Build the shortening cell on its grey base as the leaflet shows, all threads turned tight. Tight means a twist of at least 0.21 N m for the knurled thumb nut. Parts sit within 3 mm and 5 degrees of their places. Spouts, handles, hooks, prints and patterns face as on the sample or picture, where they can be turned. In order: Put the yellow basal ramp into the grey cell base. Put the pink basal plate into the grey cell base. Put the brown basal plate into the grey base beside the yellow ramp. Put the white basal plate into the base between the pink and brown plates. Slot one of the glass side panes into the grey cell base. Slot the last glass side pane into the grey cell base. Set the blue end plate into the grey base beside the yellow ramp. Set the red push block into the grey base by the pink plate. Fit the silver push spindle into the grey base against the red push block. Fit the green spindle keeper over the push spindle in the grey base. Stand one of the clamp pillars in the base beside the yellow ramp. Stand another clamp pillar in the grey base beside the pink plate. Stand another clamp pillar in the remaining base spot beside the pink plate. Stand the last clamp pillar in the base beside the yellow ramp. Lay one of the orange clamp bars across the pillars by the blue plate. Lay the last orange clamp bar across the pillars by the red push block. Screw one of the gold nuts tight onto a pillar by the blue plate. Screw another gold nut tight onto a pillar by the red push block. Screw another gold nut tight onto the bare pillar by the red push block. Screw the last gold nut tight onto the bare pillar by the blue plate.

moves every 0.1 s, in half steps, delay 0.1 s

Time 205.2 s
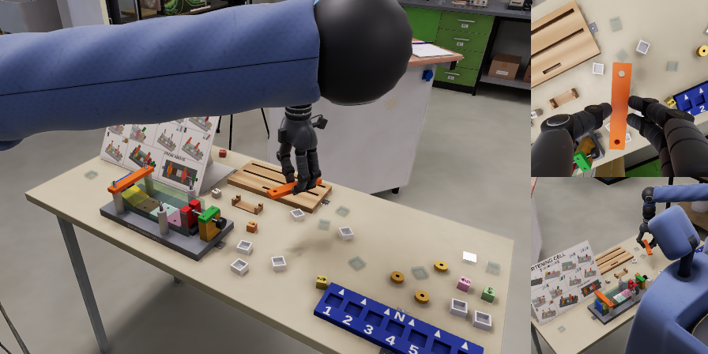C532 R518635462503600498551497414022t500477676i515522678m485522678e521523359

R381498514499478502500e497478539
R375498514499478504500e498488544
R375500514499478504500e498490550
R373502514499476502500e494488559
R373500514499476502500e491486569
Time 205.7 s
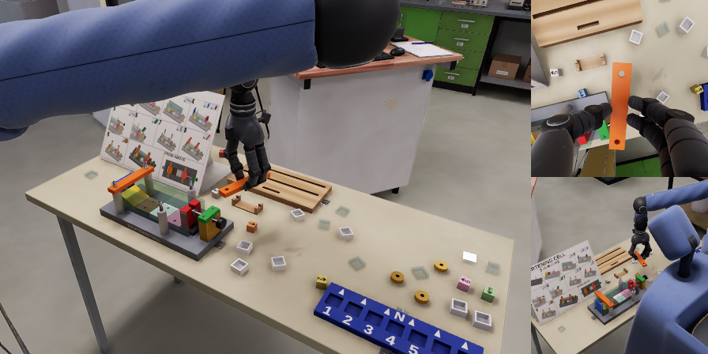C532 R486635465503600498568497427022t500477676i515522678m485522678e519516371

R375500514499478502500e490490573
R375502514501478503500e486492578
R388506512499480502500e487496576
R404508509499482502500e484498571
R430512506499488502500
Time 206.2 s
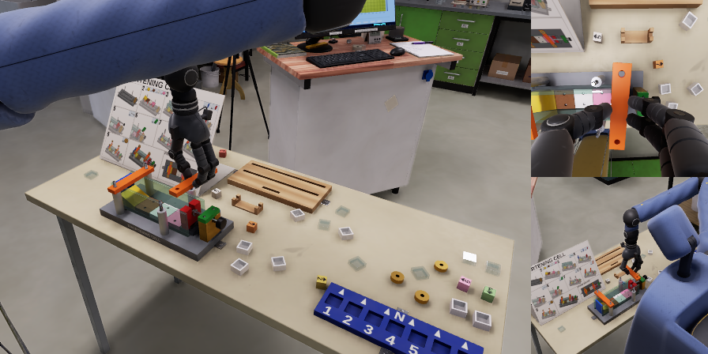C532 R453636469504600499582496443022t500477676i515522678m485522678e515512393

R456514504499492502500
R478514501
R490510499
R496504499
hold
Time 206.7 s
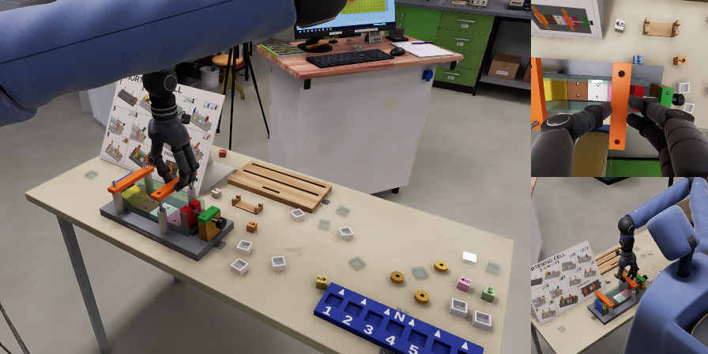C532 R443640470503600499586497449022t500477676i515522678m485522678e513513403

hold
hold
R496504501502500501500
R496510501504500501500
R498512499
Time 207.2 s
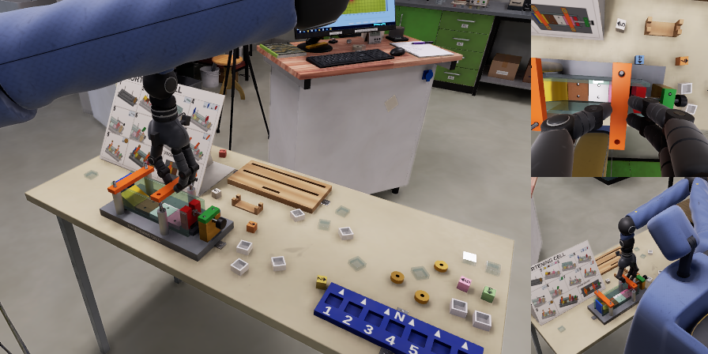C532 R443641471502600500586498449022t500477676i515522678m485522678e513514403

R498510499
R498506499
R496504499
R496502499
hold
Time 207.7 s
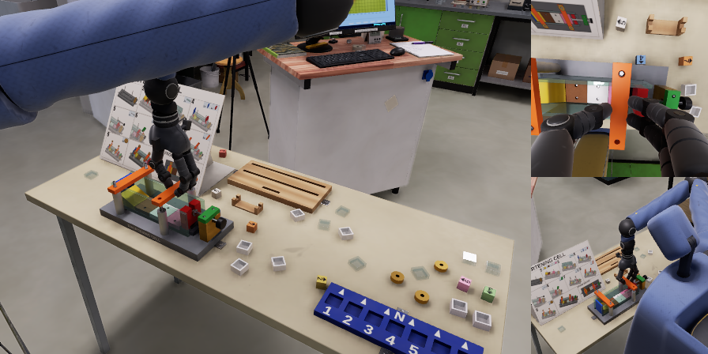C532 R443644471502600500586498448022t500477676i515522678m485522678e514516403

hold
R496510499
R496520499
R498522499
R498518499
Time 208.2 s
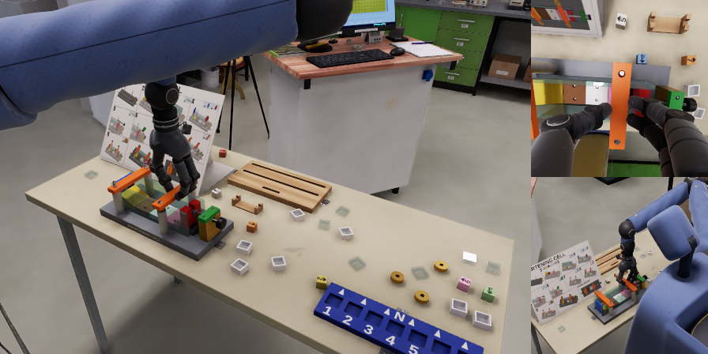C532 R443647470502600500586498448022t500477676i515522678m485522678e514518404

R496510501
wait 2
R498496499
Rt500509497i500492497m500493498
Rt500503499i500497499m500498499
Rt500499500i500501500m500501500
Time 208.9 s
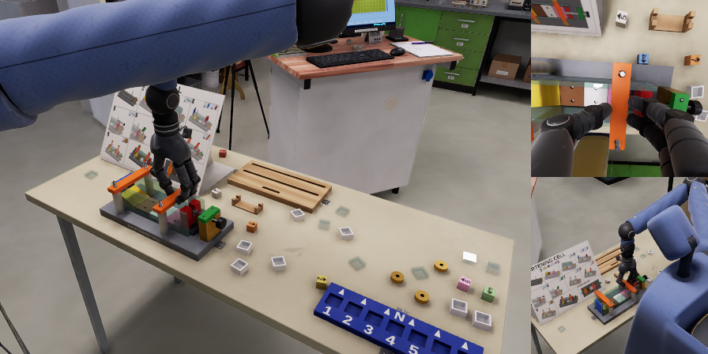C532 R443650471502600500586498449022t500477676i515522678m485522678e514520404

Rt500498500i500502500m500502500
Rt500497500i500503500m500503500
Rt500496500i500504500m500504500
Rt500495500i500506500m500505500
Rm500504500
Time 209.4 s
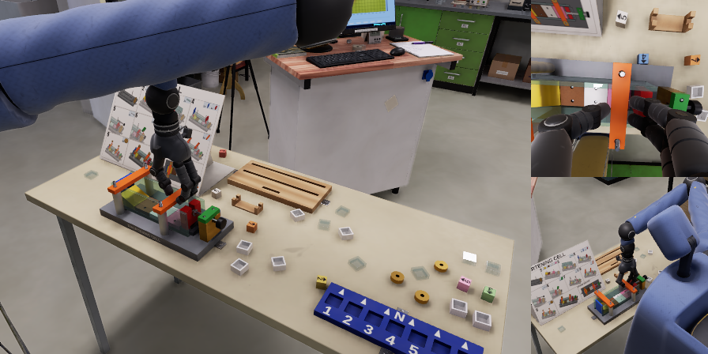C532 R443650471502600500586498448029t500473676i515525678m485525678e514520404

Rm500503500
Rt500499500
Re502496494
R496490499
R496482499
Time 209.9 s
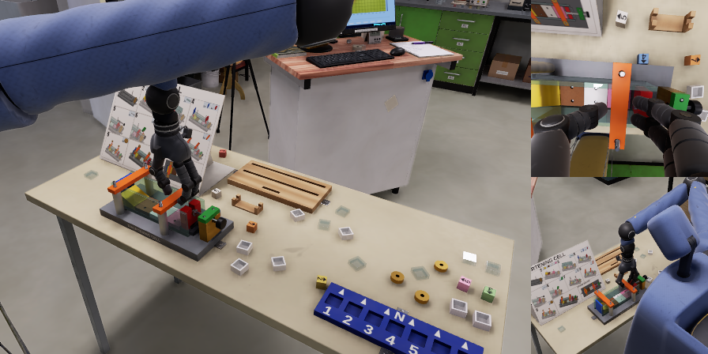C532 R443650471502600500586498448038t500469676i515530678m485529678e514520404

R496476499
R498474499
R498480499
hold
hold
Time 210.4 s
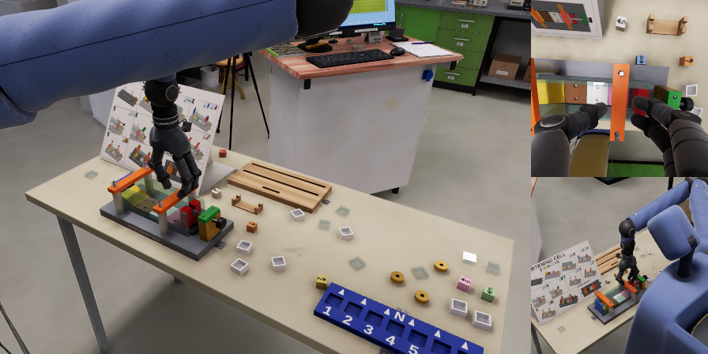C532 R443645470502600500586498448038t500469676i515530678m485530678e514517403

hold
R496486499i500499500m500499500
R496472499
R496446501
R497422503e498456474
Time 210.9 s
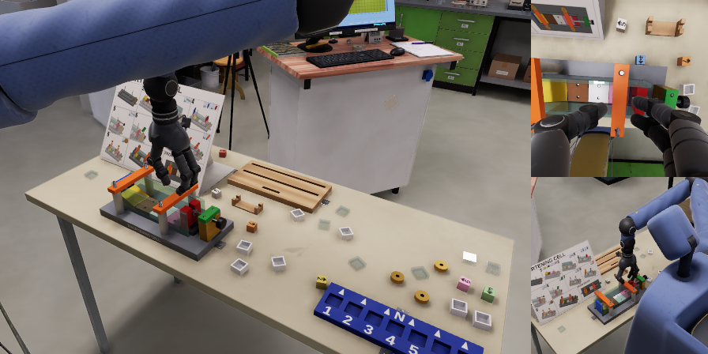C532 R443641470502600500586499449037t500469676i515529678m485529678e514515402

R498400512e491442476
R499388523500498500500e486436480
R500384538498496499500
R498388554498496499500
R499400571498496499500
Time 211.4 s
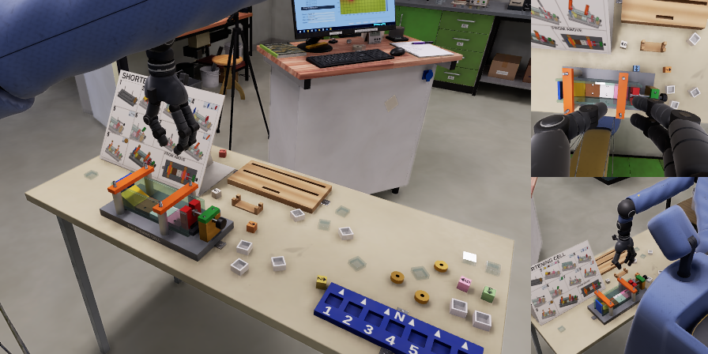C532 R443612477502600501587499450037t500469676i515529678m485529678e510499398

R501412589498494499500e464444543
R499432601498494499500e441412554
R499444614500492500500e427404564
R500458618501492498500e437442572
R503472621501492498500e449480582
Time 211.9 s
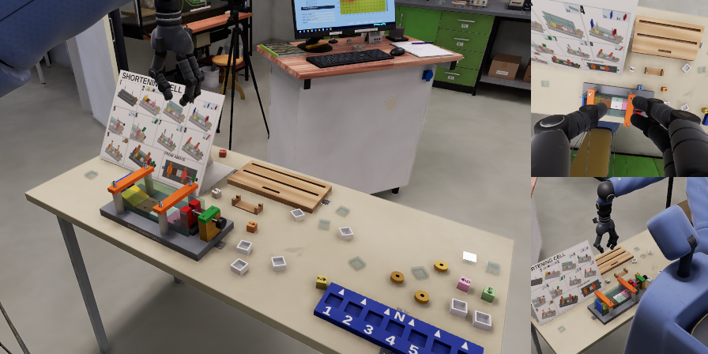C532 R444593505502600499589498455037t500469676i515529678m485529678e496478412

R506486625500492500500e451498589
R505494627502492501500e449504593
R503498628503492499500
R502500625503492497500
R502508625503492499500
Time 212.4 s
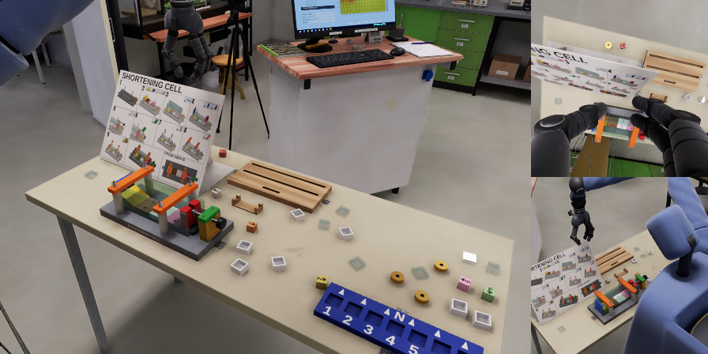C532 R446590539501600498593498462037t500469676i515529678m485529678e480475436

R502518623503492499500
R504540613501494498500
R503562602503494497500
R501586583503494497500
R502604562
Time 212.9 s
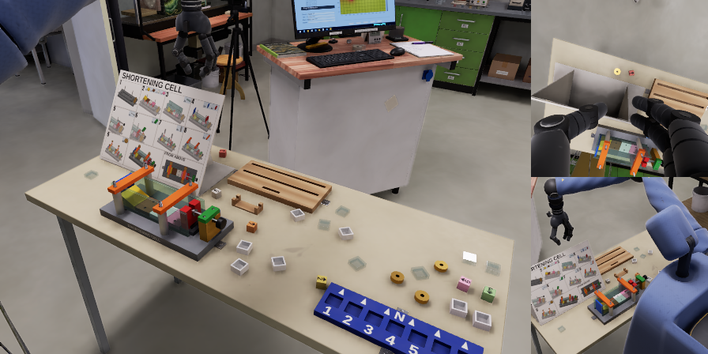C532 R447600571502600498595498468037t500469676i515529678m485529678e462484462

R500618542503498499500
R500624525
R501630511
R499632502
R498628499
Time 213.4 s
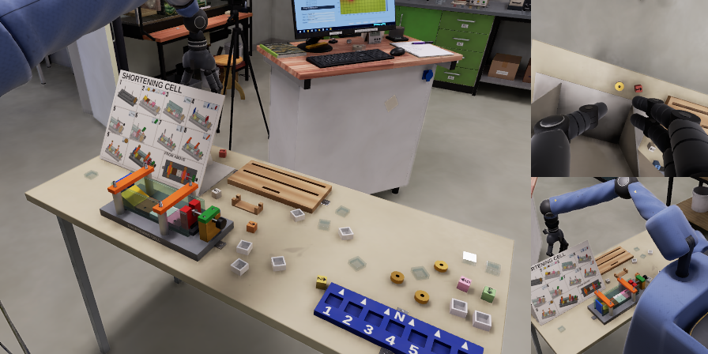C532 R447633580502600498595498470037t500469676i515529678m485529678e457506476

R499620497
R497602497
R497580497
R498554495
R497530497
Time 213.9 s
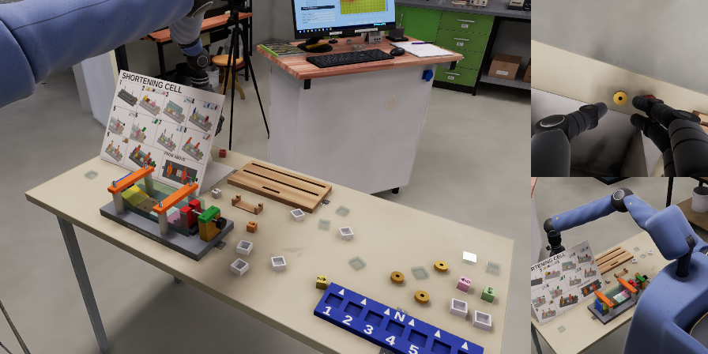C532 R447660580502600498595498470037t500469676i515529678m485529678e457525481

R497510497
hold
hold
R498498499
R498502499
